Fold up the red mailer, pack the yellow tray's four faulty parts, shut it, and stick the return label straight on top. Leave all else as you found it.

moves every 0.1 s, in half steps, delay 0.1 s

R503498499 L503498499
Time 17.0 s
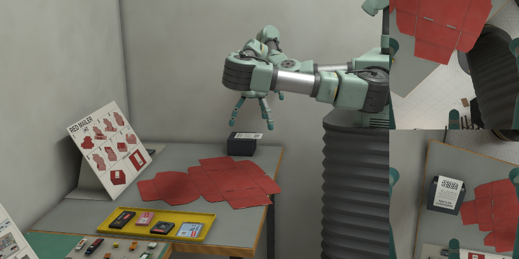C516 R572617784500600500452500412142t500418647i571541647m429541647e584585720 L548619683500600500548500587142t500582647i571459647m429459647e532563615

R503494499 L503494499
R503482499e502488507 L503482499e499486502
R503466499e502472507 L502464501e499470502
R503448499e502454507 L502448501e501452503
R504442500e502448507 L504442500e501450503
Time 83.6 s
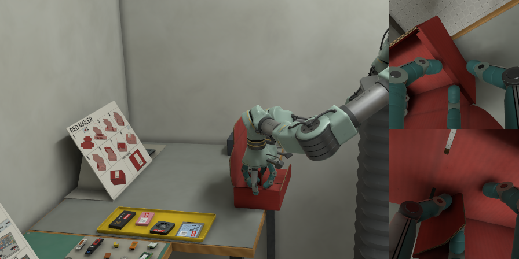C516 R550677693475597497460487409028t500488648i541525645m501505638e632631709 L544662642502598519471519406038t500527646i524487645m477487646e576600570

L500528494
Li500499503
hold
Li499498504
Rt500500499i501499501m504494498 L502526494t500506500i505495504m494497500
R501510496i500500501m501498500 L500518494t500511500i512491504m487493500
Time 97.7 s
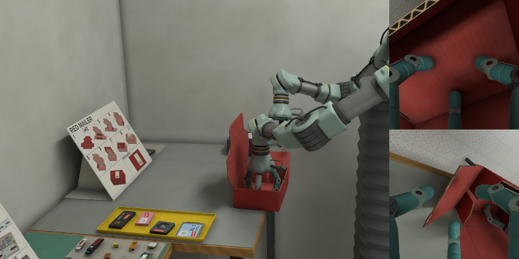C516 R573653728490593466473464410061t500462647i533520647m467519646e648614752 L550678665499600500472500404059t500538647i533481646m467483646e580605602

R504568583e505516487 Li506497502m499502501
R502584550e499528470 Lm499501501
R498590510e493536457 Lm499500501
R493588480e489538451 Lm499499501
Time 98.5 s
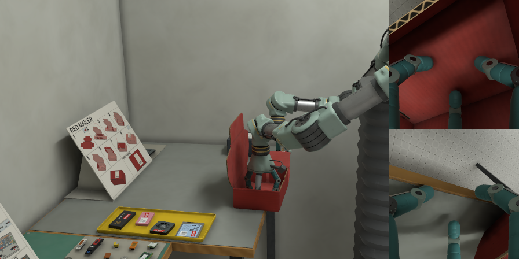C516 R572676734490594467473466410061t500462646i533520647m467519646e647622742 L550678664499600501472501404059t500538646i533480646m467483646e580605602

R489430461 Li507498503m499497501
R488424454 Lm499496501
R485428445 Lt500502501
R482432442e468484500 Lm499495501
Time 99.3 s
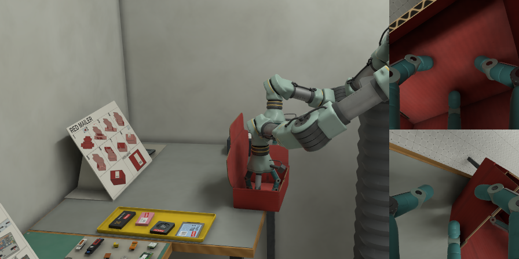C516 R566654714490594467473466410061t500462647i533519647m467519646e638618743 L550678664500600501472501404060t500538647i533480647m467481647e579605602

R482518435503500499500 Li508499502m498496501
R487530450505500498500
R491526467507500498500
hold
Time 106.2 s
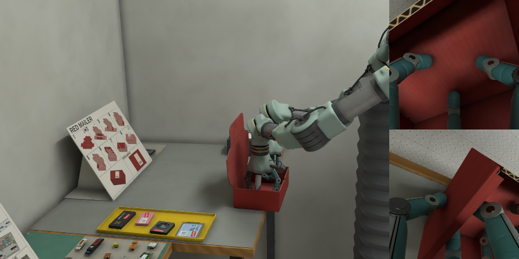C516 R560675694494599491471490405003t500481644i504500644m495500645e630625722 L550678665500600501472501404063t500539647i536481646m467481646e579605602

R499490502490500503500 Li505499502
R500488504481500505500 Li503499502
R502486507473500509500
R502484507473500509500 Li502499502
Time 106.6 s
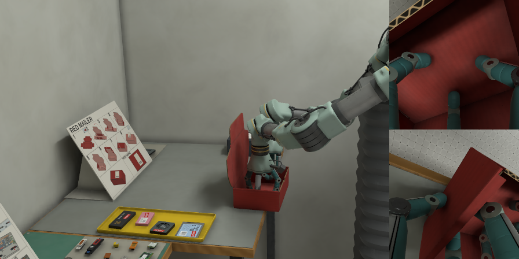C516 R560674694491598481472479406003t500482644i505501644m495501645e633626724 L550678665500600501472501404063t500539647i537480647m467481647e579605602

R500486504482500508500 Lt500502501i501499502
Rt500527483 Li500499502m498499501
R499488502497500501500 Li499500501
Lt500502500
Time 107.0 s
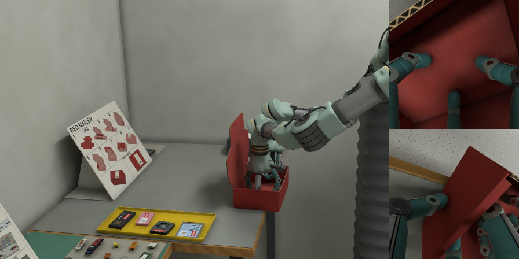C516 R561674695488596473473471408002t500482643i505502645m495501645e635627726 L550678665501600501471501404063t500539647i537480647m467481647e579605602

Li498500501
R500490500502500501500
R501494498511500498500 Li497500501
R499498497524500494500 Li496500501
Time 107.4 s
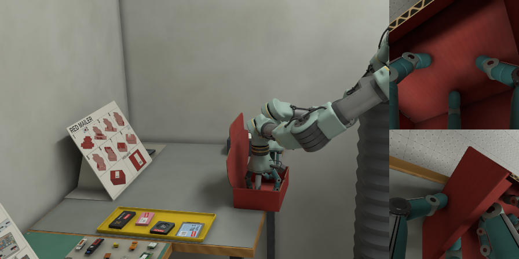C516 R561674695489596475473473408002t500482643i505502645m495501645e635627726 L550678665500600501471501404063t500539647i537480647m467481647e579605601

R498502495531500491500
R498506495534500490500 Li495500501
R500510496534500490500
R500514496531500491500 Lt500500501i495501501m500498500
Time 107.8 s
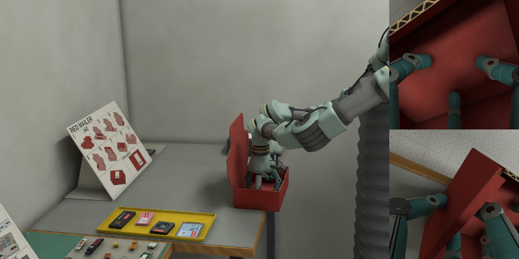C516 R560675694494600495472493404002t500482644i505501644m496501645e629625722 L550678664500600501471501404064t500540647i535480647m465481647e580605602

R501514498522500493500
hold
R502510501503500497500 Lm501499500
Li495502500m502500500
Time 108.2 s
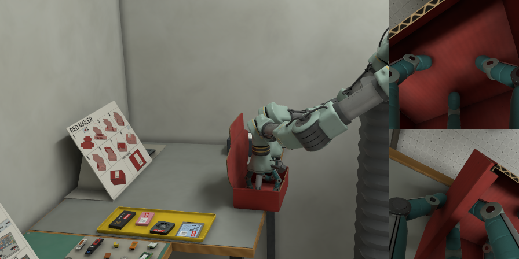C516 R560675694497600504472503404002t500482644i505501644m496501645e626624719 L550678664500600501471501404063t500539647i534480647m465480647e580605602

hold
hold
L500502494501496503500i495502500
L498488495503494508500i494503500m503500500
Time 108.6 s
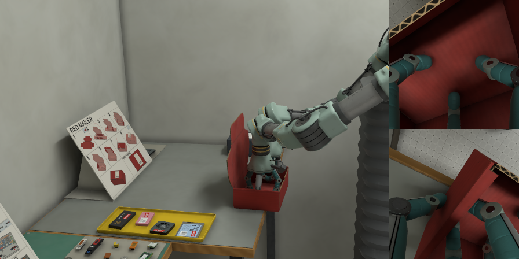C516 R560675694497600504472503404003t500482644i505501644m496501645e626624719 L550678664500600500472500404063t500539647i534480647m466480647e580605602

Rm536481461 L493484497511486515500t500500499m502501500
L487482499517480524500t500499499i499501500m500501500
L487486499521476528500i503499500
R506510500 L487490501521476528500i504499500
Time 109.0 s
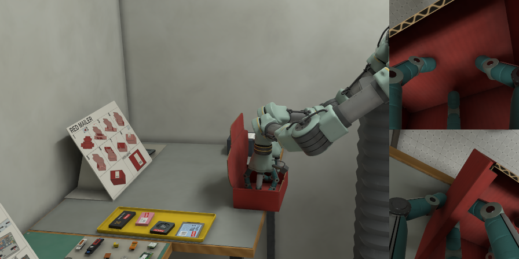C516 R560675694497600504471503404003t500482644i505501644m496501645e626624719 L548676664487599508482506402058t500539646i530482647m467481647e580607594

R506508500 L486492503523474528500
R506506500 L485492505523474528500
R506504500 L486492503521474528500
R504504501 L484492502520476525500
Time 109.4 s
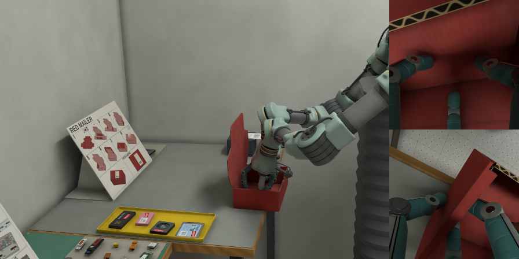C516 R560675694497600504472503404002t500482644i505501644m496501645e626624719 L544675665468593518496518402060t500538646i533481647m467481647e583612587

R492504503 L476492506514484518500
R476504508 L467494509
R454504512501502498500 L447496514
R438504517 L431498516500502500500m497500500
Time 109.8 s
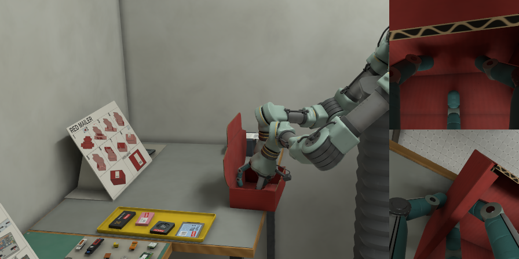C516 R555675696497600504471503404002t500482644i505501644m496501645e623622718 L538674667459589522502524403059t500538646i533481647m469481646e584612588

R421504521 L417498521
R414504522 L410498523500502500500m497500500
R417504521502502501500 L412496522500502500500
R426504519 L422496519
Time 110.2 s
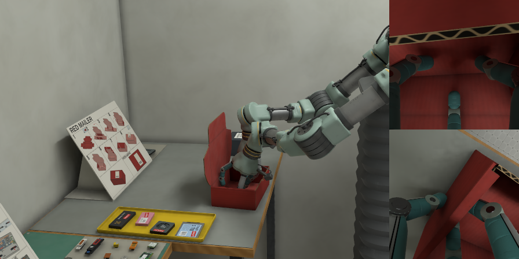C516 R539675699498600504470503405002t500482644i504501644m496501645e610612713 L522674671460589522500524403060t500538646i533481647m467481646e580606598

R442504516500502504500 L438496515
R457504511502500507500 L454496512m497499501
R478504507502500507500 L474496505
hold
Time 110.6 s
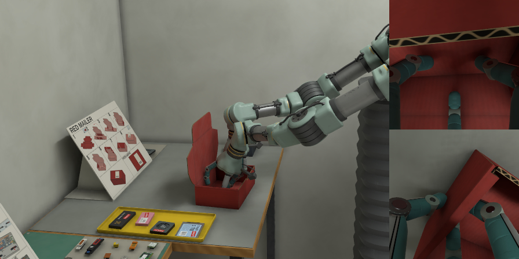C516 R529675702495600504469502405002t500482644i504501644m496501645e602604708 L512674674460589522500524403061t500538646i533481647m465481647e579601608

Lm499499500
R506504500 Lm500499500
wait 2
Lm501501499
hold
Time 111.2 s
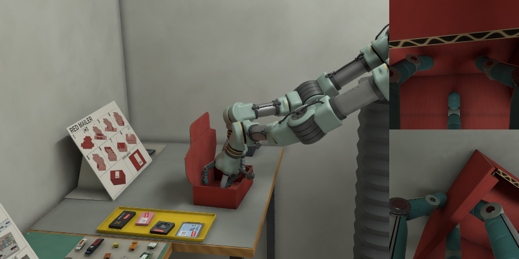C516 R529675702494600504469502405002t500482644i505501644m496501645e602604708 L511674673460589522500524403061t500538646i533481647m466481646e579601608

Lm501501500
L507498498
hold
hold
L503496499
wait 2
R505504498t500515493i480489485m521489484 L509474493500504500500t500492500i492504500m508504500
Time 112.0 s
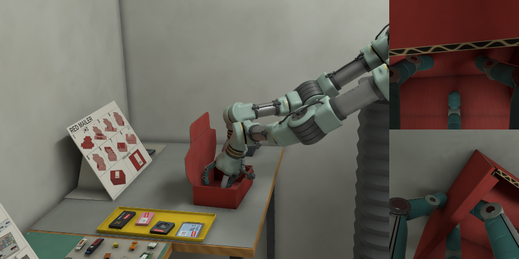C516 R529675702494600504469502405002t500482644i505501644m496501645e602604708 L512674673460589522500524403061t500538646i533481647m467481647e579601608

R503504499t500499500i499500500m501500500 L517452483500506500500t500497500i495503499m505502499
Rt500499500i501501500m499501500 L517426462499508497500t500485496i481511493m519511493e473482425
R505502498t500498500i502502500m498501500 L511416444497510492500t500495500i495503500m505503500
R505484498496500500500t500497500i502501499m498501499 L499426435493518484500i498501501
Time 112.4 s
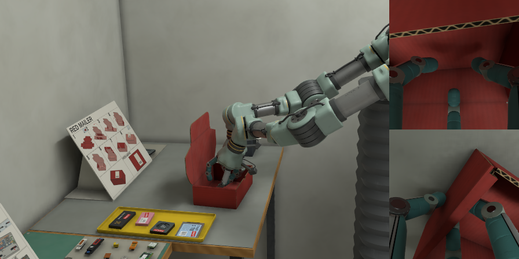C516 R528676702494600505469503405007t500479644i507502645m493502646e601603707 L514665669461589523497524403036t500528645i521488644m478487644e575599596

R505464498489500500500t500491501i510506501m491506500 L494446438492526477500t500501501i500500501m500500501
R506442502484502502500t500487501i514509501m485510500 L490468443489530472500t500485494i482510491m518511491
R507432505481502504500t500491502i513509502m486509501 L486478447488532470500t500499501i501499501m499500501
R507430509480502503500t500498501i509506501m491506501 L485484451489532472500t500495499i494503498m506503498
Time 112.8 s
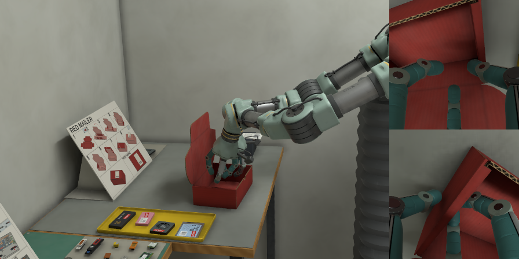C516 R528669702493600498468496405030t500468646i517509646m484509646e603604713 L513657658478595523484519403019t500521643i514492642m486492642e570592591

R508434512480502501500t500503501 L488488454490532475500t500507504i510494505m490494505
R511454521484500502500t500505500m498502500 L492502460494524483500
R514476529489500502500t500505500m499501500 L496516471495518490500
R514492525 L503518482t500502500
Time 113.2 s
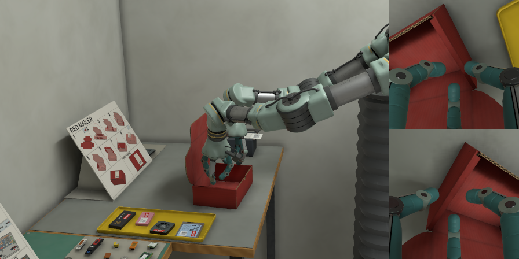C516 R529659705492599487468485406039t500471647i523513646m477513646e606604719 L510657650496598520470518406034t500526647i521488646m479488646e569587596

hold
hold
L503496497i501500500
hold
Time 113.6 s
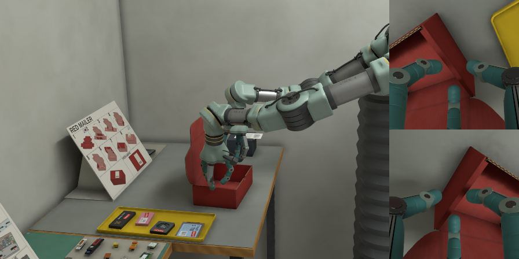C516 R530659707491598485468483407037t500473646i523513646m477513646e606604721 L510659649498598519467517407037t500527647i523487647m477487647e569588597

hold
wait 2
R504494500 L505494498
R506494500
R508494501 L506494496
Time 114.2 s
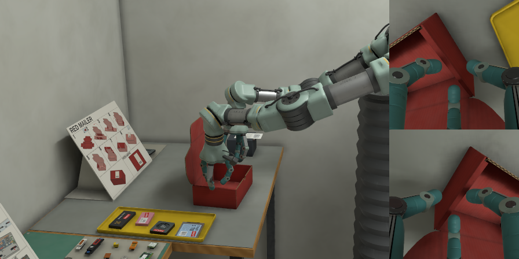C516 R530659707492599485468483407037t500473646i523513646m477513646e606604721 L510659649498598519467517407037t500527647i523487647m477487647e569587597

hold
hold
hold
R501504498
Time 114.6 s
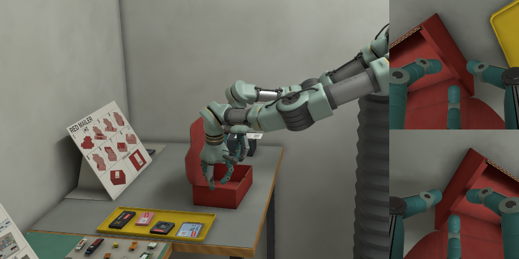C516 R531658707492599485468483407037t500473646i523513646m477513646e607604721 L510658649498598519467517407037t500527647i523487647m477487647e569588597

R499512497499498502500
R501516498
R503516499
R503516497500500500500
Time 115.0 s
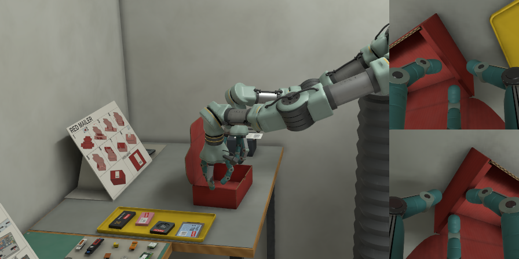C516 R530661707491598484469482407037t500473646i523513646m477513646e607605720 L510658649498598519467517407037t500527647i523487647m477487647e569588597

R504518500i500501501
R504524500
R504528500
hold
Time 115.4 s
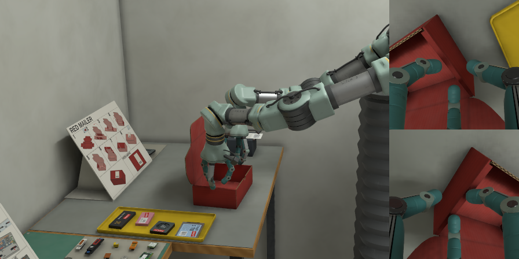C516 R530662707491598484469481407037t500473646i523513645m477513646e606604720 L511658648497598519467517407037t500527647i523487647m477487647e569587597

R506528502i500502503
R506528502m499501501
Ri500502504
hold
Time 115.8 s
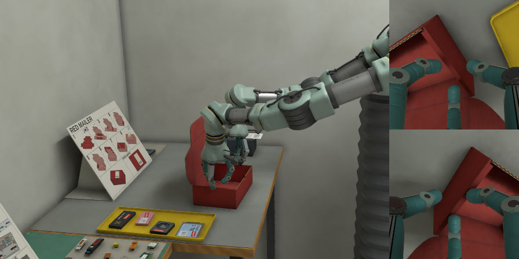C516 R530662707491598483469481407037t500473646i524513645m478513646e605603719 L511658648497598519467517407037t500527647i523487647m477487647e569587598

R506526500
R506512500i499503505m498501502
R506498500
R505496498
R504502495i501503503m500499500
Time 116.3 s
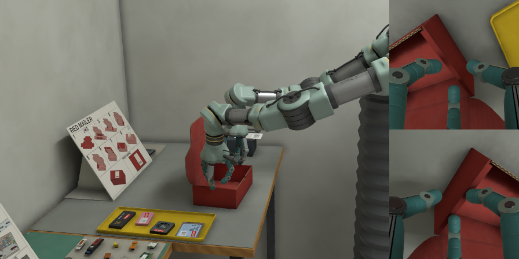C516 R530661708492598484469482407039t500473646i523513648m476514648e606604720 L510658649498598519467517407037t500527647i523487647m477487647e569587598

R505510493m501499499
R507520494
R507528494i500504501
R506534496
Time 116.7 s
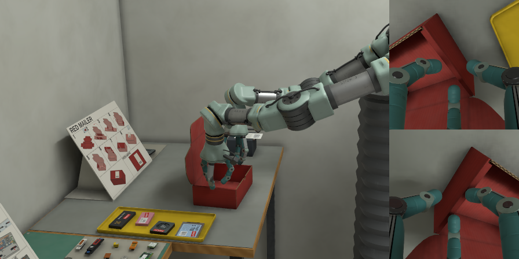C516 R530661707491598484469482407037t500473646i522512647m477513647e606604720 L511658648497598519467517407037t500527647i523487647m477487647e569587597

R503534497
R503532499i502506503
hold
Ri502507504
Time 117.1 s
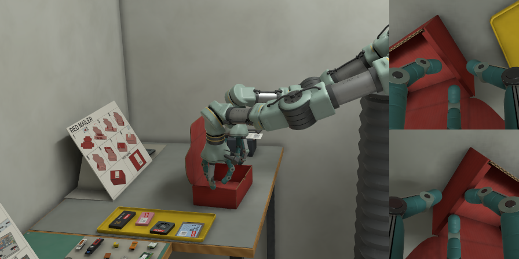C516 R530662707491598483469481407036t500473646i523512645m478513646e605603719 L511658648497598519467517407037t500527647i523487647m477487647e569587598

hold
R507528498i502507504
R507516498i502508505
R505500498m498501501
R503490497i502508505
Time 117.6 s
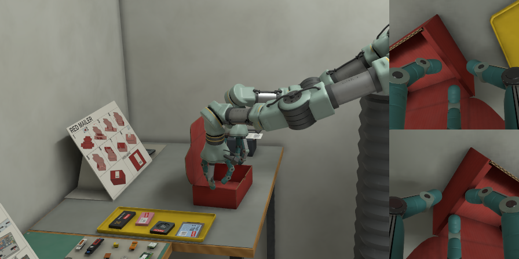C516 R530661707492598484469482407037t500473646i522513646m477514646e605603719 L510658649498598519467517407037t500527647i523487647m477487647e569587598

R503486493i503508504m499500500
R505486491
R507490494m501500500
R507498498i499496498
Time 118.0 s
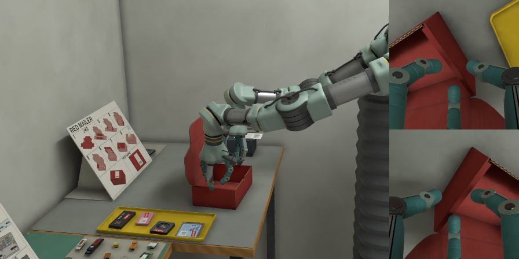C516 R530660706492598484469483407042t500473646i525520650m476514647e606604720 L510658649498598519467517407037t500527647i523487647m477487647e569588597

R504504500i498494497
R503510499
R503512499i500497498
R503516499
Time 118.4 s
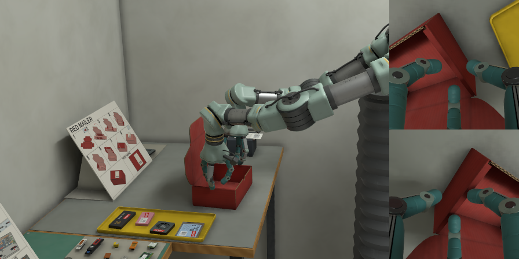C516 R530661706491598484469482407038t500473646i524514647m477514647e606604720 L510658649498598519467517407037t500527647i523487647m477487647e569588597

R504520500
R504524500i499499501
R506528502i499499501
Ri499499502
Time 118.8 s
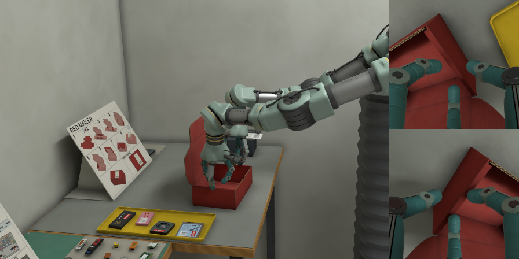C516 R530662706491598483469481407038t500473646i524514645m477514646e606604719 L511658648497598519467517407037t500527647i523487647m477487647e569587597

R507528505i498499502m499500500
Ri498498503
hold
hold
R507506503 L499476497t500508500i507496500m493496500
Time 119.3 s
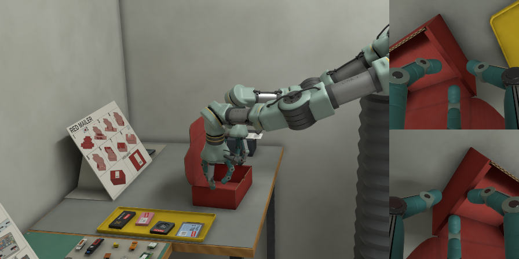C516 R530662706491598483469481407039t500473646i524514645m477514646e605603719 L511658648497598519467517407037t500527647i523487647m477487647e569587598

R507482503i498498504 L500456489499502497500t500516500i514492500m485491500
R509450504 L511448461496508494500t500516500i514491500m485491500
R519422501 L527456431492516493500
R552418499499498502500i500500499 L542472403493522497500
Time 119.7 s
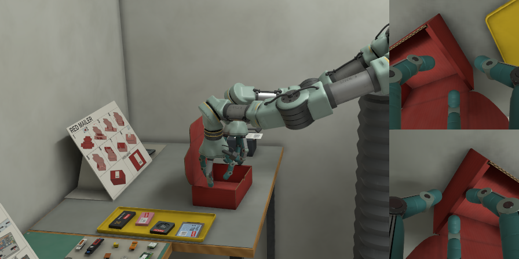C516 R530657707492598484469482407038t500473646i523513649m476514646e607604721 L511652645500598517465517408067t500542647i536479647m464479647e567586589

R586434499498498499500i501501498 L550488388494524500500i502499500
R609456501494496498500 L551500385493526502500
R614468504494496498500m501500500 L548502388493526502500
R617478507493494495500 L547504390493526502500
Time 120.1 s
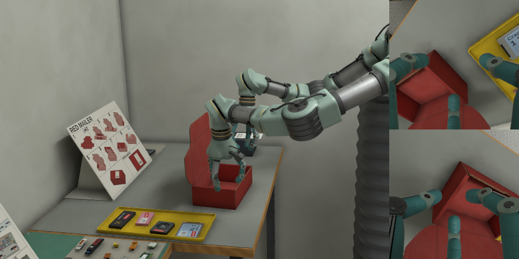C516 R545646706491598483470481406038t500473646i523513647m476514646e618610733 L519650624502599513451512414073t500544647i538478647m461477647e571588566

R617478507493494495500e571508571 L545504389493526502500
R616478504493494495500 L547504390493526502500
R611478502493496497500 L546502387493526502500
R598482502 L549504386493526502500
